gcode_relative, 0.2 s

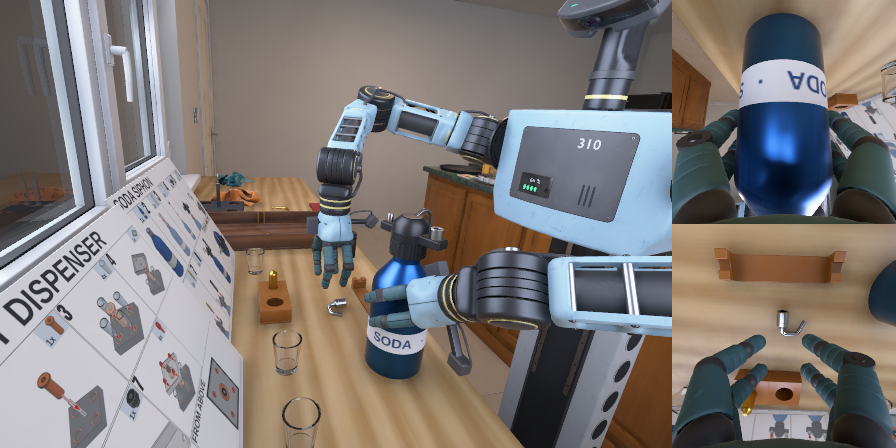R 478 -189 941, 0 0 -100, 14 99 0, 37, tips 18 -26 131, 19 26 131, -19 27 131, -19 -27 131. L 441 -1 970, -6 -82 -57, 100 -8 1, 84, tips 19 49 132, 19 -51 132, -19 -51 132, -19 51 132. Base. Camera 758 378 1253, -43 -85 -31, -90 43 7

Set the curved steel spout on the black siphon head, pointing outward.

T1 G91 G1 X-0.5 Y-0.3 Z-0.6 A0.0 B0.0 C-0.2 S37.1
T2 G91 G1 X0.0 Y0.0 Z0.0 A0.0 B0.0 C0.0 S69.4
